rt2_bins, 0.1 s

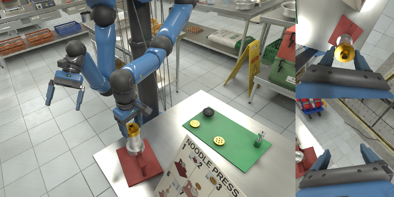R 482 -448 336, 68 -40 -62, -21 -91 35, 94. L 586 -222 227, 0 0 -100, 51 -86 0, 59. Base. Camera 1092 -248 780, -76 15 -63, 27 96 -9

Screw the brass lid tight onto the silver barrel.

0 128 128 128 128 128 128 0 128 128 128 128 128 128 48 128 128 128
